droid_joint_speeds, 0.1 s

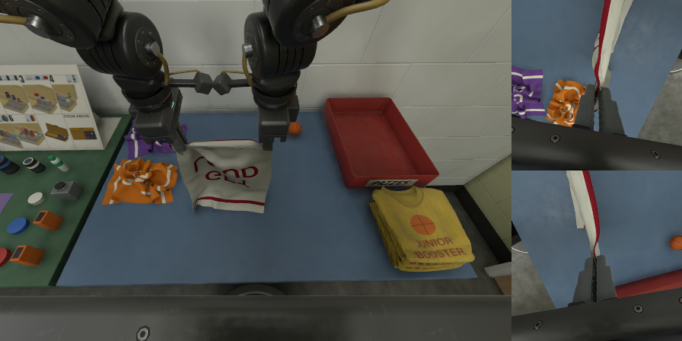R joints 126 5 -103 115 -68 21 109, 435 -26 1102, 13 2 -99, 99 3 13, 3. L joints 130 26 -110 129 -66 19 -76, 431 160 1102, 13 -3 -99, -99 -2 -13, 8. Torso joints 744. Base. Head 0 54. Camera 123 0 1430, 58 0 -81, 0 -100 0

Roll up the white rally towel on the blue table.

[-0.15, -0.09, -0.33, -0.16, 0.16, -0.40, -0.16, 0.96, -0.27, -0.03, -0.17, -0.16, 0.03, -0.51, -0.19, 0.93, 0.003, 0.000, 0.000, 0.00, 0.00, 0.00]
